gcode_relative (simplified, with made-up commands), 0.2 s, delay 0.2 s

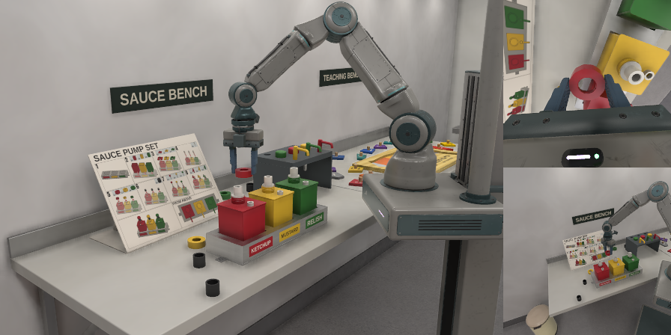R 550 -15 201, 0 0 -100, -95 30 0, 51. Base. Camera 508 1374 564, 1 -97 -25, -100 -1 -1

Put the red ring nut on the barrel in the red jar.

G91 G1 X3.9 Y39.5 Z5.4 A0.0 B-0.3 C-7.1 S42.9
